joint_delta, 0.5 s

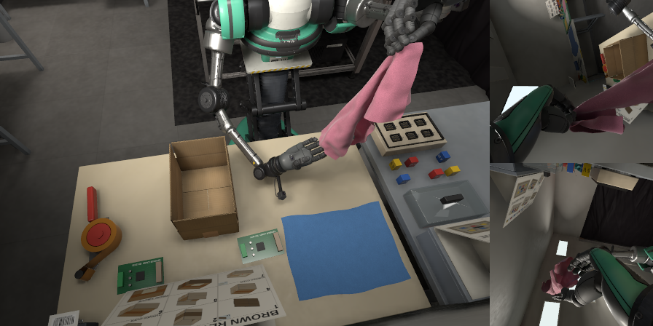R joints 42 19 -47 63 5 70 -93, 580 -33 1036, 40 11 91, -25 97 -1, 36, tips 15 21 124, 21 72 125, 4 72 125, -12 73 122, -28 75 110. L joints 113 14 -35 47 99 -86 -101, 605 31 1407, 73 -49 -47, 55 83 0, 0, tips 16 -49 120, 19 -61 126, 3 -54 124, -13 -51 122, -27 -53 109. Torso joints 247. Base. Camera 964 -307 1711, -50 9 -86, 17 99 0

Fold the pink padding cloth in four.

R493509502516501496500498t500501500i500499500m500499500r500499500l500500500 L580434516270529417347500t504473484i501524489m502507496r500500500l500500500 B500500500
